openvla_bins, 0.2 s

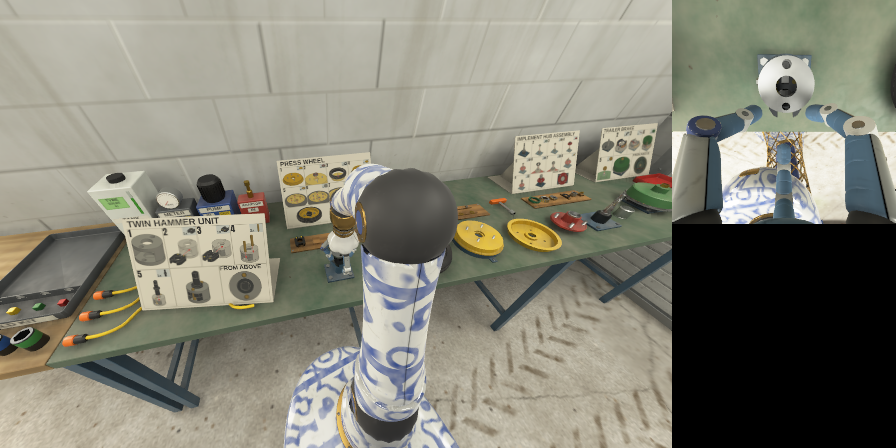R 19 117 729, -1 67 74, 96 22 -19, 57, tips 0 -37 147, 32 18 147, -32 18 146. Base. Camera 1557, 0 -75 -66

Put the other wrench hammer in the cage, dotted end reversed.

121 108 120 142 100 105 104 128 128 128 128 128 128 128 128 128 128 128 128
